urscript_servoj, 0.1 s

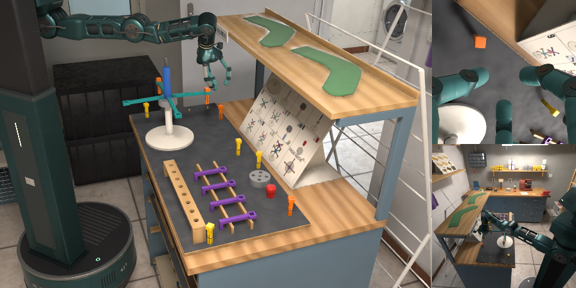R joints 77 85 20 29 -112 51, 266 -612 179, 5 -33 -94, -57 -79 25, 38, tips 0 -27 152, 24 14 153, -24 14 152. Torso joints 607. Base. Camera -1149 -1288 834, 78 38 -51, 44 -90 1
servoj([1.3471, 1.4761, 0.3438, 0.5027, -1.9489, 0.8953])
rq_move(190)
set_thumb([0.000, -0.027, 0.152])
set_index([0.024, 0.014, 0.153])
set_middle([-0.024, 0.014, 0.152])
set_torso([0.607])
set_base([0.000, 0.000, 0.0000])

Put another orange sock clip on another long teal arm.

servoj([1.3609, 1.4533, 0.3830, 0.6096, -1.9356, 1.1675])
set_thumb([0.000, -0.028, 0.152])
set_index([0.023, 0.014, 0.152])
set_middle([-0.023, 0.014, 0.152])
set_torso([0.598])
set_base([0.000, 0.000, 0.0002])
